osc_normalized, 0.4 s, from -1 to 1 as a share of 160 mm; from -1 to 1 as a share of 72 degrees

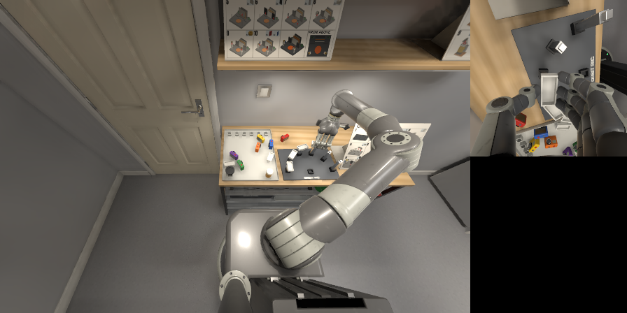R 604 -361 135, -15 5 -99, -95 27 16, 26, tips 0 -25 176, 30 24 178, 0 25 177, -30 25 178. Base. Camera 10 156 897, 55 -1 -84, -1 -100 0

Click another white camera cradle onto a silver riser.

[-0.003, -0.003, -0.018, -0.010, -0.012, 0.000, 0.85, 0.000, 0.000, 0.000, 0.000, 0.000, 0.000, 0.000, 0.000, 0.000, 0.000, 0.000, 0.000, 0.000, 0.000, 0.000]
